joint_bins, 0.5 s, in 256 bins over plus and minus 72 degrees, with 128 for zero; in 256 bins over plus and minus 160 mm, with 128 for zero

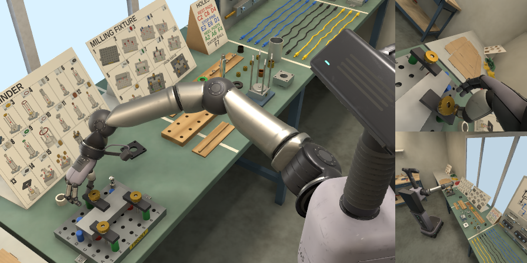R joints 119 57 40 66 -34 -47 -56, 582 -349 938, 1 0 -100, 79 62 1, 24, tips 7 27 102, 20 64 105, 5 63 105, -8 34 55. Torso joints 751. Base. Camera 423 474 1819, -12 -75 -65, -99 17 -1

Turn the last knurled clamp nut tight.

132 127 125 137 125 134 136 141 132 122 128 128 128 128 128 128 128 128 128 128 128 128 128 128
